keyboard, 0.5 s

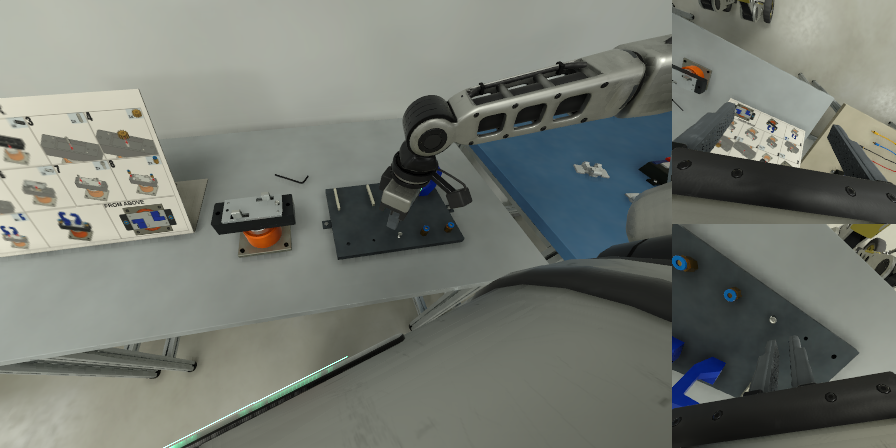R 124 379 282, 0 100 0, -55 0 -84, 14. L -473 -37 36, 0 100 0, -92 0 -39, 110. Base. Head -23 54. Camera 458, 0 81 58, 100 0 0

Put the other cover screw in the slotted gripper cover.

R> d17 f20 s2 q6
